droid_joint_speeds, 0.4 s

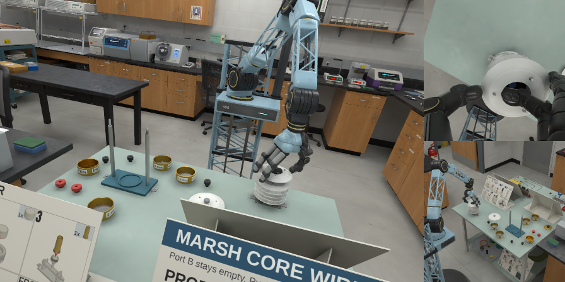R joints -41 37 -23 103 21 46 69, 657 271 135, -3 1 -100, 48 -88 -3, 31, tips 0 -32 159, 30 103 172, 0 22 160, -30 102 172. Torso joints 518. Base. Camera 1526 151 619, -89 -17 -43, -24 96 11

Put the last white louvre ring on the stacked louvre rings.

[0.00, 0.00, 0.00, 0.00, 0.01, 0.00, 0.02, 0.81, 0.000, -0.017, 0.008, 0.000, 0.016, -0.009, 0.000, 0.003, 0.002, 0.000, 0.011, -0.006, 0.000, 0.000, 0.000, 0.000]
